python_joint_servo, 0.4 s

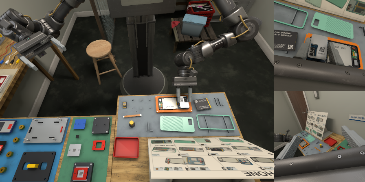R joints 7 51 29 119 -59 18 -112, 498 -365 346, 65 76 -7, 76 -65 2, 110. L joints 51 39 -98 113 29 -71 -114, 565 180 45, 82 -4 -57, -5 -100 1, 45. Torso joints 754. Camera 874 -42 675, -52 -3 -85, 5 100 -6
right.servo_j([0.120, 0.898, 0.497, 2.071, -1.036, 0.311, -1.957])
right.gripper.move(0.110)
left.servo_j([0.888, 0.673, -1.710, 1.981, 0.513, -1.235, -1.982])
left.gripper.move(0.045)
torso.move(0.754)

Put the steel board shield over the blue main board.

right.servo_j([0.121, 0.900, 0.497, 2.071, -1.036, 0.311, -1.954])
left.servo_j([0.890, 0.679, -1.731, 1.977, 0.531, -1.226, -1.983])
left.gripper.move(0.043)
torso.move(0.753)
